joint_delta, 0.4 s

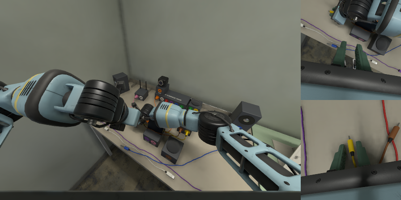R joints 81 1 -98 59 -108 39 7, 553 119 17, 31 48 -82, 84 -54 0, 24. L joints 102 33 -79 136 -110 94 84, 362 74 273, 46 -15 -88, -30 -95 1, 21. Torso joints 506. Base. Head 0 40. Camera 113 0 591, 76 0 -64, 0 -100 0

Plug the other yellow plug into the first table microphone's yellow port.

R498500501496506499487476 B500500500
